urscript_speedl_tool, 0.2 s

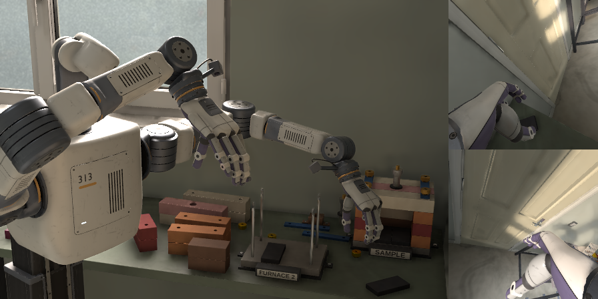R -5 411 1187, 0 100 0, 76 0 -65, 96, tips 15 -12 123, 21 106 124, 4 106 125, -13 107 122, -28 104 102. L 347 716 1576, -2 100 0, -59 -1 80, 60, tips 14 -9 124, 24 -84 126, 6 -85 126, -10 -41 66, -21 -39 59. Base. Camera 896, 0 30 95, 100 0 0

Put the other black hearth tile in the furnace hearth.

speedl(in_tool([0.000, 0.000, 0.000, 0.00, 0.00, 0.00]), a=5) # right
rq_move(0) # right
set_thumb([0.000, 0.000, 0.000]) # right
set_index([0.000, 0.000, 0.000]) # right
set_middle([0.000, 0.000, 0.000]) # right
set_ring([0.000, 0.000, 0.000]) # right
set_little([0.000, 0.000, 0.000]) # right
speedl(in_tool([-0.170, -0.024, 0.158, 0.01, -0.01, 0.28]), a=5) # left
rq_move(93) # left
set_thumb([0.000, 0.000, 0.000]) # left
set_index([0.000, 0.000, 0.000]) # left
set_middle([0.000, 0.000, 0.000]) # left
set_ring([0.000, 0.000, 0.000]) # left
set_little([0.000, 0.000, 0.000]) # left
set_base([0.000, 0.000, 0.00])
